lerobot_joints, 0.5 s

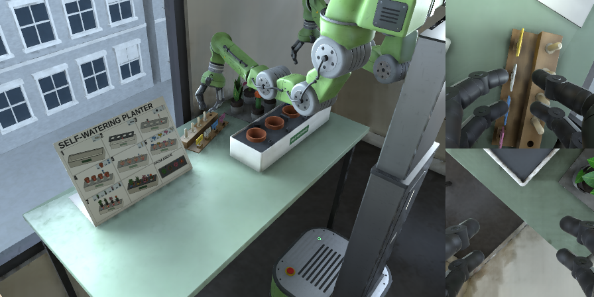R joints 20 -10 86 40 113 156 48, 489 -348 1035, 0 -1 -100, 71 71 -1, 77, tips 18 -46 147, 18 47 147, -18 47 147, -18 -47 147. L joints -12 22 46 34 111 134 -19, 609 170 964, -1 33 -95, 91 39 13, 21, tips 18 19 146, 18 -19 146, -18 -19 147, -18 19 147. Torso joints 770. Base. Camera -309 1069 1744, 54 -58 -61, -73 -68 0
{"right_j1.pos": 20.1, "right_j2.pos": -10.1, "right_j3.pos": 86.5, "right_j4.pos": 39.6, "right_j5.pos": 112.6, "right_j6.pos": 156.0, "right_j7.pos": 47.8, "right_grip.pos": 61, "right_thumb_x.pos": 18.2, "right_thumb_y.pos": -46.4, "right_thumb_z.pos": 146.6, "right_index_x.pos": 18.4, "right_index_y.pos": 47.1, "right_index_z.pos": 147.1, "right_middle_x.pos": -18.4, "right_middle_y.pos": 46.7, "right_middle_z.pos": 146.6, "right_ring_x.pos": -18.4, "right_ring_y.pos": -46.6, "right_ring_z.pos": 146.5, "left_j1.pos": -11.6, "left_j2.pos": 22.4, "left_j3.pos": 46.0, "left_j4.pos": 34.0, "left_j5.pos": 110.9, "left_j6.pos": 134.2, "left_j7.pos": -18.6, "left_grip.pos": 17, "left_thumb_x.pos": 18.5, "left_thumb_y.pos": 18.7, "left_thumb_z.pos": 146.4, "left_index_x.pos": 18.4, "left_index_y.pos": -18.8, "left_index_z.pos": 146.5, "left_middle_x.pos": -18.4, "left_middle_y.pos": -19.2, "left_middle_z.pos": 146.7, "left_ring_x.pos": -18.4, "left_ring_y.pos": 19.1, "left_ring_z.pos": 146.8, "t1.pos": 770.4, "forward.pos": 0.0, "left.pos": 0.0, "turn_left.pos": 0.0}

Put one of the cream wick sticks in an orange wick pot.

{"right_j1.pos": 20.1, "right_j2.pos": -10.1, "right_j3.pos": 86.5, "right_j4.pos": 39.5, "right_j5.pos": 112.6, "right_j6.pos": 156.1, "right_j7.pos": 47.8, "right_grip.pos": 61, "right_thumb_x.pos": 18.0, "right_thumb_y.pos": -46.6, "right_thumb_z.pos": 146.6, "right_index_x.pos": 18.4, "right_index_y.pos": 46.7, "right_index_z.pos": 147.1, "right_middle_x.pos": -18.4, "right_middle_y.pos": 47.2, "right_middle_z.pos": 146.5, "right_ring_x.pos": -18.4, "right_ring_y.pos": -46.3, "right_ring_z.pos": 146.5, "left_j1.pos": -4.5, "left_j2.pos": 31.3, "left_j3.pos": 37.1, "left_j4.pos": 27.6, "left_j5.pos": 115.1, "left_j6.pos": 119.7, "left_j7.pos": -34.9, "left_grip.pos": 17, "left_thumb_x.pos": 18.5, "left_thumb_y.pos": 18.7, "left_thumb_z.pos": 146.3, "left_index_x.pos": 18.4, "left_index_y.pos": -18.5, "left_index_z.pos": 146.5, "left_middle_x.pos": -18.4, "left_middle_y.pos": -18.9, "left_middle_z.pos": 147.1, "left_ring_x.pos": -18.4, "left_ring_y.pos": 18.8, "left_ring_z.pos": 147.1, "t1.pos": 770.3, "forward.pos": 0.1, "left.pos": 0.0, "turn_left.pos": 0.0}
